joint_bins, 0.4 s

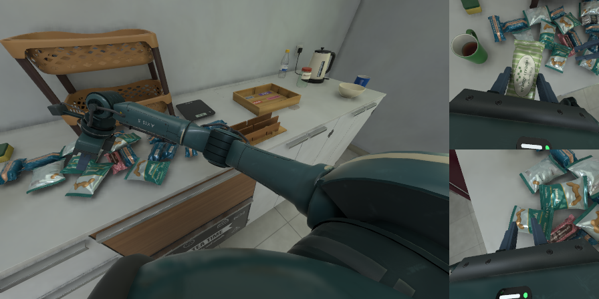R joints 72 -6 -54 56 -110 72 -27, 572 164 1025, 14 63 -77, 97 -23 -1, 29. L joints 78 75 -57 96 -88 76 -5, 528 398 1122, 54 -25 -81, -42 -91 0, 52. Torso joints 412. Base. Head -30 42. Camera 102 -41 1347, 64 -37 -67, -50 -87 0

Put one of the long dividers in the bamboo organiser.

128 128 128 128 128 128 128 66 128 128 128 128 128 128 128 117 128 126 92 132 128 128
